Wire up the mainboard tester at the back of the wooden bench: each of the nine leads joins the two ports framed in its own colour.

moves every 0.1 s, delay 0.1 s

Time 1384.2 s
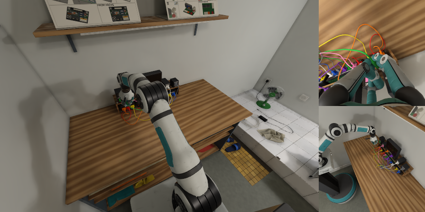C543 R438660431490599513441483579028t500528599i511497648m512515648r489514647l492497647e494568339

R491486511502502501500
R492488510502502502500
R493490508502502502500
R494492507502501501500
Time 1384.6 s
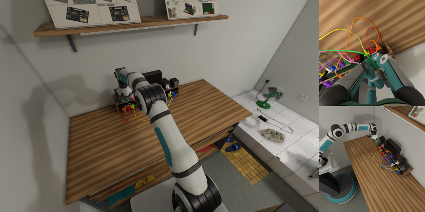C543 R434653436488598516444480580028t500528599i511497648m512515648r489514647l492497647e492571340

R495494506502501501500
R496496505
hold
hold
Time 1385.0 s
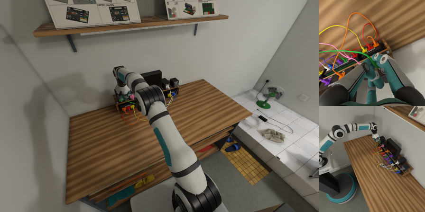C543 R431651440487597518445478581028t500528599i511497648m512515648r489514647l492497647e491574341

hold
hold
hold
hold
hold
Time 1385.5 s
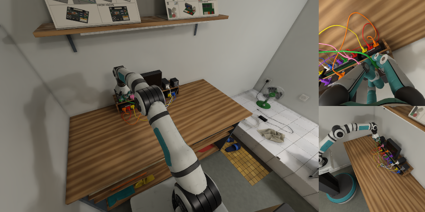C543 R431651440487597518445478581028t500528599i511497648m512515648r489514647l492497647e491574341

R500503499
R499508499500501501500
R498514499501502501500
R497518499501502500500
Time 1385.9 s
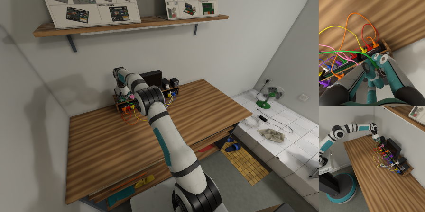C543 R430654440487597519446477581028t500528599i511497648m512515648r489514647l492497647e490575342

R496520499501502500500
R495520501501502501500
R495518503501502501500
R495516504500502501500
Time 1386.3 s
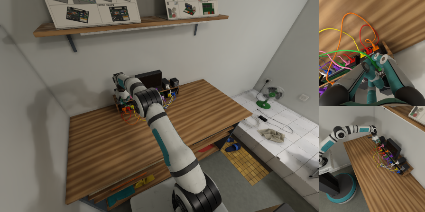C543 R428663440487597520449476582028t500528599i511497648m512515648r489514647l492497647e489578342

R496511505
R497507505
R498504504
R499502503
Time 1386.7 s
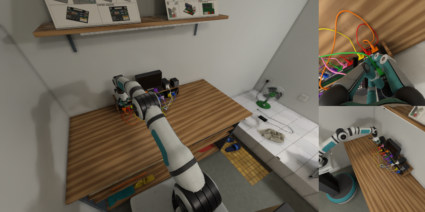C543 R425668442487597520450476583028t500528599i511497648m512515648r489514647l492497647e487584345

hold
hold
hold
hold
hold
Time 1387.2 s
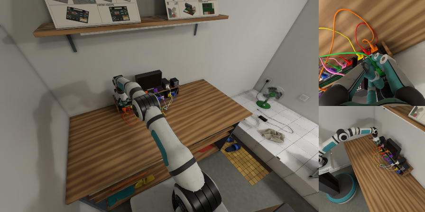C543 R425668443487597520450476583028t500528599i511497648m512515648r489514647l492497647e486586346

R500498502
R499498503
R499499503
R500499503
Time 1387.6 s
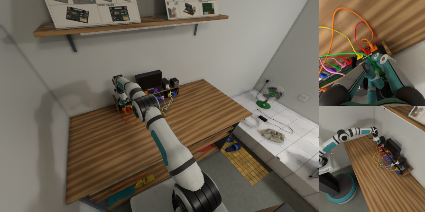C543 R424668444487597520450476583028t500528599i511497648m512515648r489514647l492497647e486588346

R500499502
R500498502
R500499501
R501499501
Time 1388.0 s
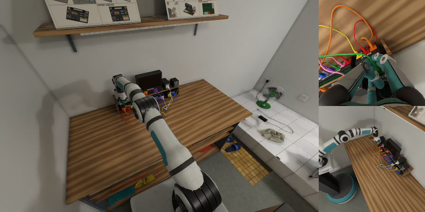C543 R424668445487597520450476583028t500528599i511497648m512515648r489514647l492497647e486591347

Rt500500501i494500497m495496498r502498499l500501500
Ri491500495m493495497r504498499l500501499
R501498500501501500500t500500499i489501494m492495496r505497498l501502498
Ri489502494m490495496r508496497l504503497
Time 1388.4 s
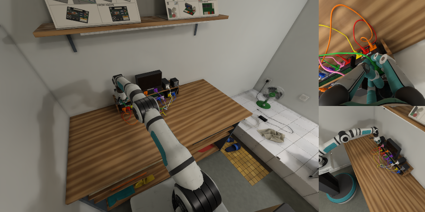C543 R424668446487597520450476583027t500528600i510496648m512514648r488514648l490496648e485592347

Ri491503495m490495495r511496495l507505496
Ri492505495m489496495r513496495
R500499498
R499498497
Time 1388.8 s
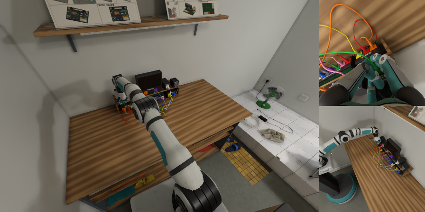C543 R424668446488597521451476584026t500528598i507496647m510513647r487514648l489497648e485592347

R499498497
R499498498t500500502i500501500m500500499r511497496l506501498
R500499500i500502500m500499499l507502497
R500499501t500499500i499502499m500498498l507502497
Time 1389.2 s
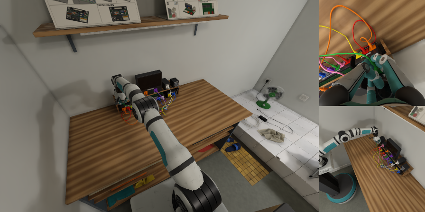C543 R423668445488597521451476584027t500528599i510497648m511514647r487513648l490496648e485591347

Rt500500499i495503497m497497498l508504496
Ri491503495m494496497l507505496
Ri490503494m491496497l506507495
hold
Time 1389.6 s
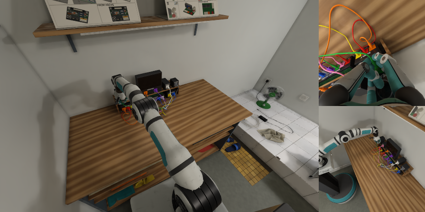C543 R423668446488597521451476584026t500528599i512497648m512513647r489512647l493496647e485593347

hold
R501498499t500500501i493501497m496500499l500503499
R501497499i492501497m495500499l500504499
Rm493499498l501505499
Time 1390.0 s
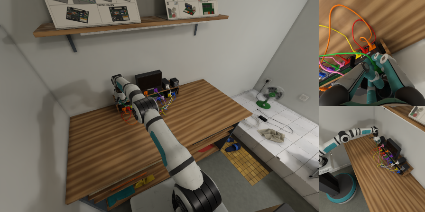C543 R423668446488597521451475584026t500528599i511497648m512513647r488513647l491496647e485592347

R501497500m491499497l502507498
Ri490502494m490498496l504508497
Rt500500499i490503494m490498496l506509496
R501498501
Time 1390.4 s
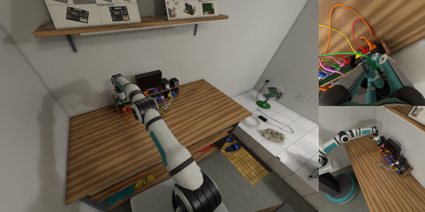C543 R423667446488597521451476584026t500528600i509497648m510514647r488513648l490497648e485593347

hold
Rt500500501i498501499m500499500l503501498
Ri497502498
Ri496503497m499498499
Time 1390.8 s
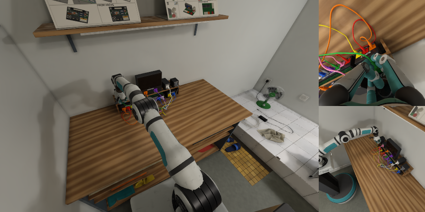C543 R423667446488597521451476584026t500528599i510496648m511513647r488513648l490496648e485593347

Ri493504496m496498498
Ri490505494m494498497
Rt500500499m497501498r498502500l503501498
Rm499503499r497504500
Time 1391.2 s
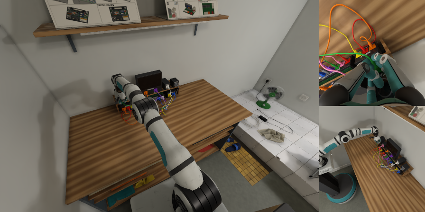C543 R423667446488597521451476584025t500528600i510496648m511513647r488512647l491495647e485593347

Ri491506494m501505500r498504500
Ri491506494m503505501r500505500l504501498
Rm504503502r502506500
Rt500500501i492505495m502499501r504506501
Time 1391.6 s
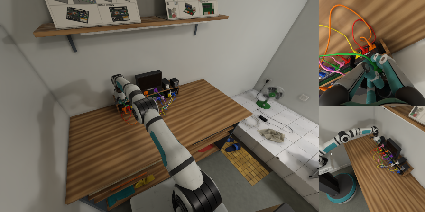C543 R423667446488597521451476584030t500528599i508497647m512517646r485514647l490496647e485593347

hold
hold
hold
hold
R501498501501504501500i499500500m499499500
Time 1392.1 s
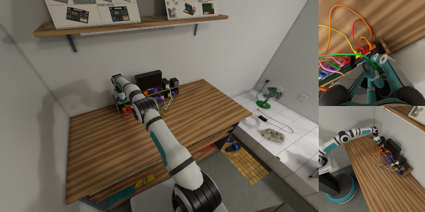C543 R423667446487597521451475584030t500528600i508498647m514516647r486515647l490496647e485593347

R501498501503507502500i498500500
R501498500504506502500i497500499r502503500
R501498500505502502500i495503497r501500500l504502498
R500498500504500502500i493506495r501498500l503503498
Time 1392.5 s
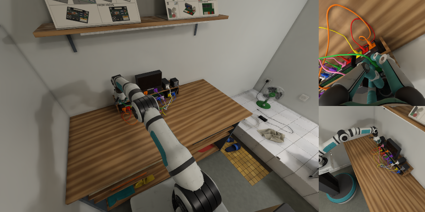C543 R423667446487596525458472586031t500528600i510495648m513515648r488518648l490495647e485589346

R501498501503500502500i491509494
R501498501
R501498501501500501500
Ri499503499
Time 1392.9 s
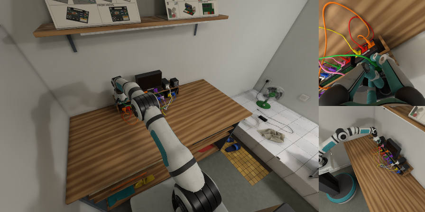C543 R422667446485595529459467585030t500528600i508495647m513515647r487517649l489495648e486585345

Ri499505499r502499500l504502498
R501498501501500500500i499507498
R501498502502500501500i497509496r502500500
R501498502504500501500i496511495l503502498
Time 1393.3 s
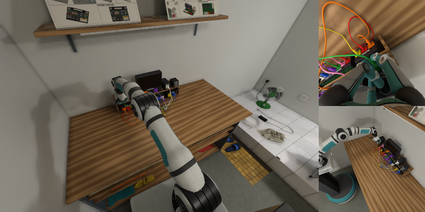C543 R422667447485594530459467585030t500528600i509495648m513515647r487517649l489494648e486584344

R500498503505500502500i494513494
R500498502504500502500
R500498502504501502500i495492500
R500498502504500502500i493486500r501500500l504504498
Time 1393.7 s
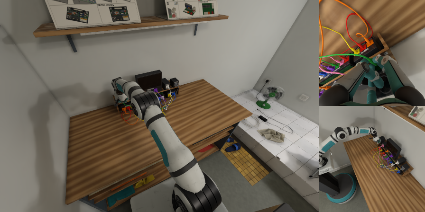C543 R422667447484593534459462583031t500528600i510503646m513516648r487517649l488492648e486581343

R501499502503500502500i493483500l504505498
R501499502503500502500i492483498r502500500l504504497
Ri492492496l505504497
R501498501i493506495
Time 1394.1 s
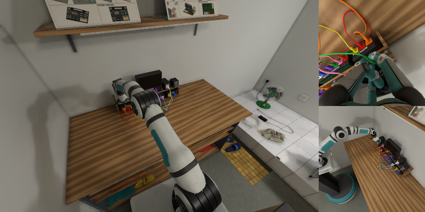C543 R422667448481590539461457581030t500528600i507486648m513515648r488517649l486489649e487579342

hold
hold
R501498499499500499500i502519498l506501498
R501499499497500499500i500520497r501499500l505500498
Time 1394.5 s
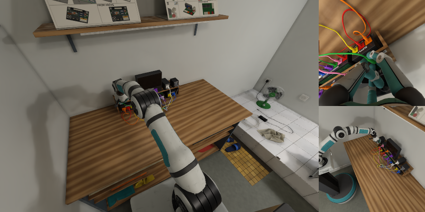C543 R422667448481590539461456581030t500528600i506484647m513515648r489517649l485492649e487579342

R501499499496500498500i498520496r502499500
R503499499494500497500i495520493l504500498
R502499498493500497500i496509496r501501500
R503499498493500497500i501497501m499499499
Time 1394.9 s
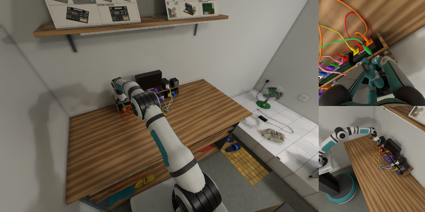C543 R422667447484593534459463583030t500528600i506505644m513516648r491517649l488492648e486582343

Ri503490504m497497497l500501500
R502500499498500499500i504490504m496496496
Rm496497496
hold
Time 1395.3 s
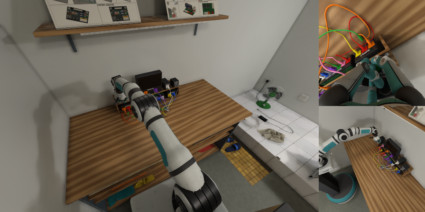C543 R422667447487595528458469586028t500528600i506500645m512514646r491517649l489493647e485587345

Rm499501500
R505499495500499500500m501505503
R509498489499498500500m503507506
R513498484499496500500m503504503
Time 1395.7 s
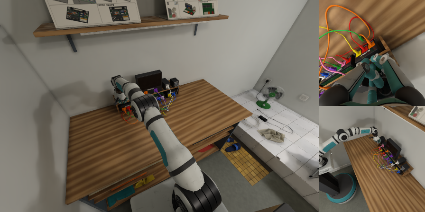C543 R423667446487595527458470585028t500528600i508498646m510514645r491517649l489493647e486586345

R515500481498495499500m501500500
R518502480498494499500
R521504480498494499500
R524506481498494499500
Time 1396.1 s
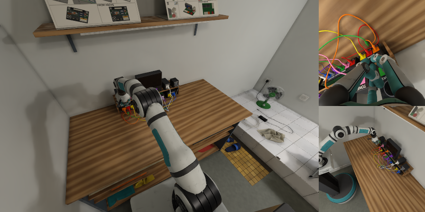C543 R428668439486596524451472583030t500528600i508498646m512517647r491517649l489493647e489575341

R525509482498493499500
R524512485498493499500
R523515487498493499500
R522517489498493499500
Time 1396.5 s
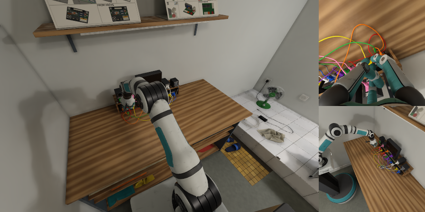C543 R438672431485597520443475578030t500528600i508498646m512517647r491517649l489493647e494567339

R521518492499493499500
R518519495499494499500
R515519498499494499500
R511518499499495499500
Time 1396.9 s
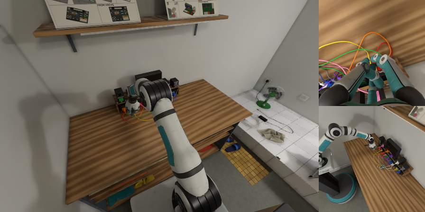C543 R446679428484597517436477573030t500528600i508498646m512517647r491517649l489493647e497566339

R508516500499496499500
R505510501499497499500
R503503501
hold
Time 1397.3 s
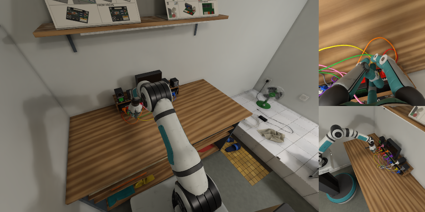C543 R450687428485598514430479569030t500528600i508498646m512517647r491517649l489493647e497570342

hold
R501499499i504498501m502503500r497502499l496501500
Ri511496501r495503498l489500500
Ri511496501r495502498l490500500
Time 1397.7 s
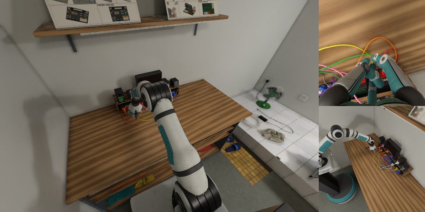C543 R450687428485598514430479568031t500528600i509497647m513518647r490518648l487494647e497570342

Ri511497500l493499500
hold
hold
hold
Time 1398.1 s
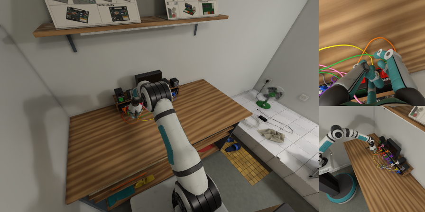C543 R450687428485598514430479568035t500528600i520494647m514520647r486519647l479493647e497570342

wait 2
Ri494502500m498497500r503497500l506502500
hold
Rr502497500l505502499
hold
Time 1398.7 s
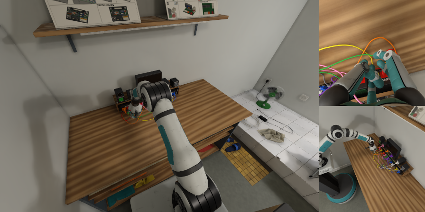C543 R450687428485598514430479568032t500528600i518494647m513518647r487518647l482494648e497570342

Ri499500500
hold
hold
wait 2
R492501505499499499500
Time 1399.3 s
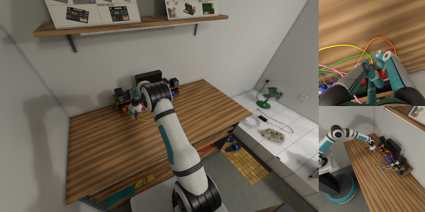C543 R450687428485598514430479568030t500528600i516495647m512517647r488516647l485495646e497570342

R482503511498497498500
R475506515497496496500
R472508516497495496500
R475511514497496497500
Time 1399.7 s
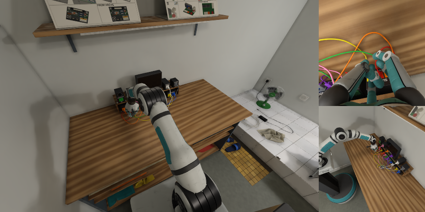C543 R441689433489599510426485566030t500528600i516495647m512517647r488516647l485495646e493579346

R481512511498497498500
R489513507499498499500t500500499
R496512503
R500510501
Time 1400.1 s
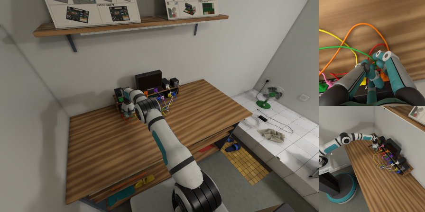C543 R434695437492599506423489563030t500528600i516495647m512517647r488516647l485495646e488596350

R501508500
hold
R501501499t500500501
hold
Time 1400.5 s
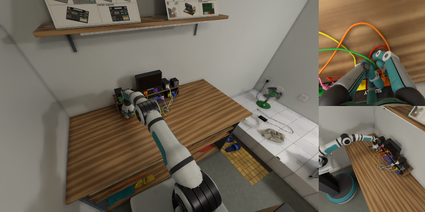C543 R434698437491599507423489563030t500528599i516495647m512517647r488516647l485495646e487599350

hold
Ri495501500m497496500r503496500l505501500
Rt500500499
Rm497496500r503496500
Ri495502499m497496500r503496500l505501500
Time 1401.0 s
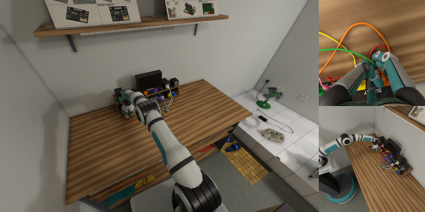C543 R434698437491599507423489563028t500528600i514495647m511515647r489515647l486496647e487599350

Ri494502498m497496500r503496500l505502499
Rm497496500l505502499
Rt500500501m497496499r503496499
hold
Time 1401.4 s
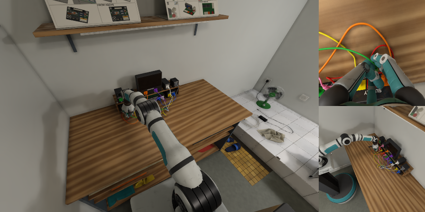C543 R434698437491599507423489563022t500528599i508497646m509512648r491512648l491497647e487599350

hold
Rr503497498
R502498499t500500499
R502496498
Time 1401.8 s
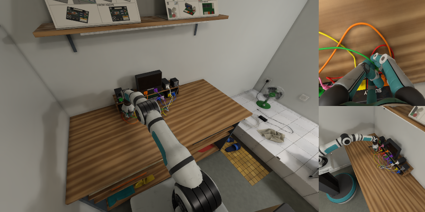C543 R434698437491599507423489563021t500528600i508496646m508511648r491511649l491497647e487599350

R503493496
R504491493
R506490489
R509490485t500500501
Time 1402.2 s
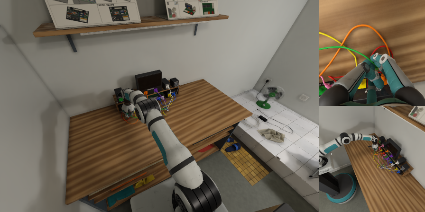C543 R435696436491599507423489563021t500528599i508496646m508511648r491511648l491497647e488595349

R511491482
R512493481
R511496482
R509498485t500500499
